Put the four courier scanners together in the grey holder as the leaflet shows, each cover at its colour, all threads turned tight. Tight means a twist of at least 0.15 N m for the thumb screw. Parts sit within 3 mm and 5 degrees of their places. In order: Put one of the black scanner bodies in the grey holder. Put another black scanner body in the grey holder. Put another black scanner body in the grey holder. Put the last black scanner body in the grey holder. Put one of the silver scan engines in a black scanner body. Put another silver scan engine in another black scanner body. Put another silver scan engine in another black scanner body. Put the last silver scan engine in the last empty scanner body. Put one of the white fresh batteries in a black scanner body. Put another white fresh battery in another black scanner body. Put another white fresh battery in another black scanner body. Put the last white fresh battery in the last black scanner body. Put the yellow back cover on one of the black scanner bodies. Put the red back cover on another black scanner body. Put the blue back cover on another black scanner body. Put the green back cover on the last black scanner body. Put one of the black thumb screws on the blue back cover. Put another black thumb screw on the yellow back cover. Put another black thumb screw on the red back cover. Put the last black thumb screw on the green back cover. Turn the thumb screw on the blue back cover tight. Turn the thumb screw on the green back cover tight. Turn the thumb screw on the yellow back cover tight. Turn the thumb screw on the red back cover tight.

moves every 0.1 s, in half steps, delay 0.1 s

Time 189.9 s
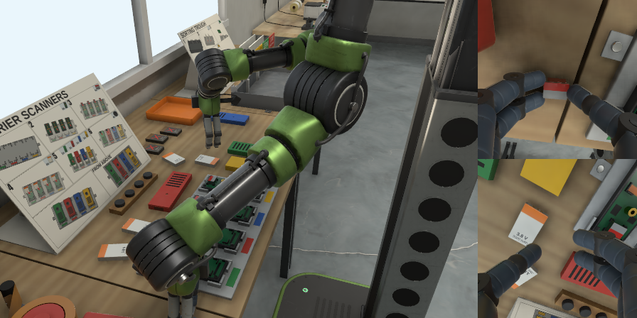C531 R480630493500600500526500403031t500476645i512523646m488523646e564558506 L477652370502600506516494599020t500518645i512480646m488481646e534559397

hold
Lt500498500i500502500
Lt500499500i500501500m500501500
Lt500501500i500499500m500499500
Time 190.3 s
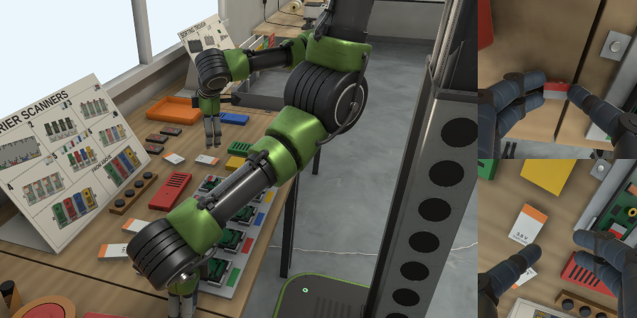C531 R480630493500600500526500403031t500476645i512523646m488523646e564558506 L477652370502600506516494599021t500518645i512480646m488481646e535559398

Lt500502500i500498500m500498500
Lt500503500i500496500m500496500
Lt500504500i500495500m500495500
L502496501t500506500m500495500
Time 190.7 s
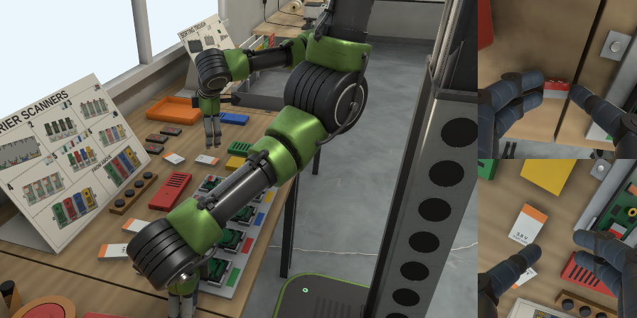C531 R480630493500600500526500403031t500476645i512523646m488523646e564558506 L477652370502600506516494599026t500521645i512477646m488478647e535559398

L502492501t500505500
L504482502t500504500
L504468502500498500500
L502452501499482502500
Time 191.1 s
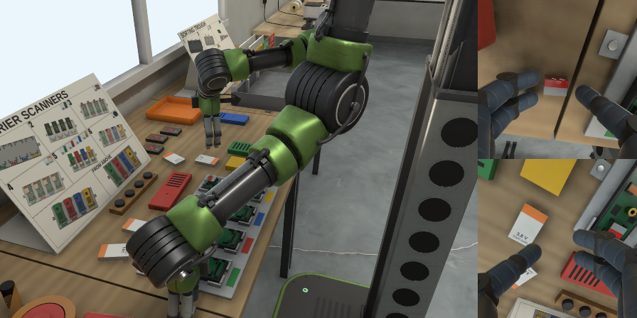C531 R480630493500600500526500403031t500476645i512523646m488523646e564558506 L477649370502600506515494599036t500527645i512474646m488474647e536559399

L500442500499462502500
L502450501497438501500
L502462501498422499500
L504478502498412499500
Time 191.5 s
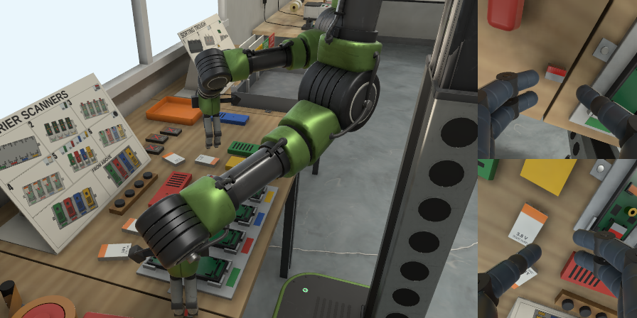C531 R480630493500600500526500403031t500476645i512523646m488523646e564558506 L477641370500600505489496599036t500527645i512474646m488474647e541560402

L501488503497408501500
L501496503496408500500
L501500503496408498500
L502506501496408498500
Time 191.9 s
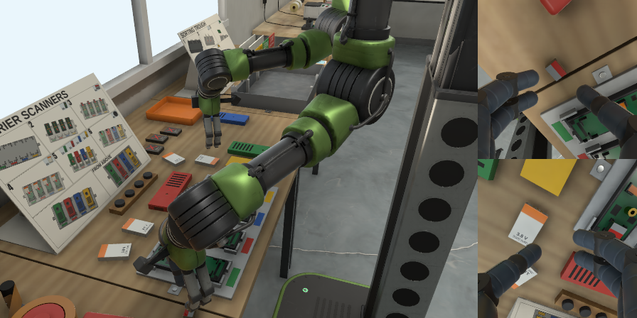C531 R480630493500600500526500403031t500476645i512523646m488523646e564558506 L477639370499600502431498572036t500527645i512474646m488474647e552561412

L502514501498408499500
L502520501498420499500
L502522501498434499500
L502516501498456499500
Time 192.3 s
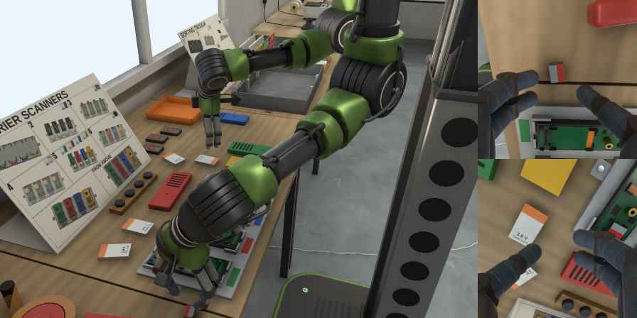C531 R480630493500600500526500403031t500476645i512523646m488523646e564558506 L477642370500600501406500533036t500527645i512474646m488474647e557560416

L504508502498476499500
L502500501497490501500
L502498501
hold
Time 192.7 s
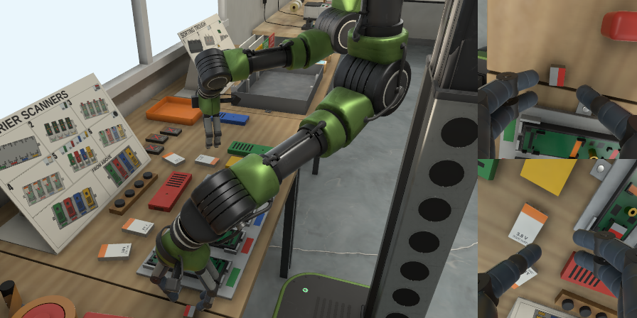C531 R480630493500600500526500403031t500476645i512523646m488523646e564558506 L477644370500600500402500517036t500527645i512474646m488474647e559560417

L502498501500500500500
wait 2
L502502501t500496500i500504500m500504500
L502504501500502500500m500505500
L503510499t500499500i500501500m500501500
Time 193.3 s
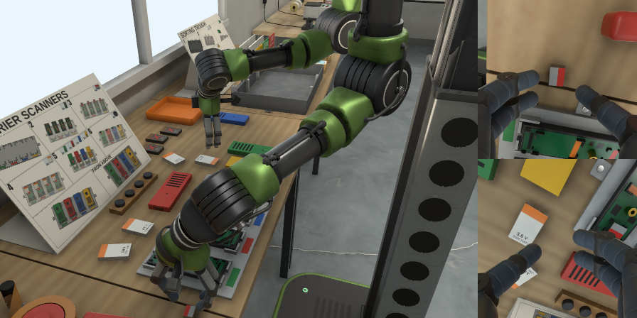C531 R480630493500600500526500403031t500476645i512523646m488523646e564558506 L477644370500600500402500518031t500524645i512477646m488477647e559560417

L503518499500502500500t500496499i500503499m500503499
L504532500t500498500i500502500m500501500
L504544502t500498500m500502500
L504536502t500496499i500503499m500504499
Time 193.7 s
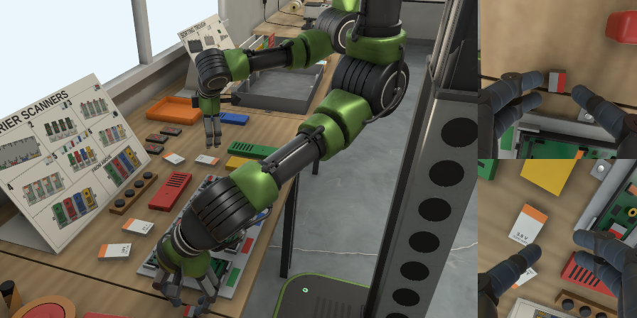C531 R480630493500600500526500403031t500476645i512523646m488523646e564558506 L477650370501600500402501518026t500522645i512479646m488478646e557560415

L502520501t500499500i500501500m500501500
L502506501t500501501i500499501
hold
hold
